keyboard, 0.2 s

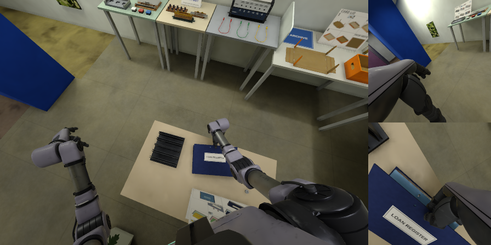R 237 950 174, 3 54 -84, 1 84 54, 0, tips 15 39 123, 21 51 126, 5 51 125, -12 43 56, -28 40 51. L -556 654 168, 0 99 15, 70 11 -70, 96, tips 15 12 123, 26 -105 124, 5 -106 125, -16 -106 122, -40 -102 103. Base. Camera 1820, 0 93 36, 100 0 0

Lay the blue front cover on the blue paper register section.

R> f4 i1
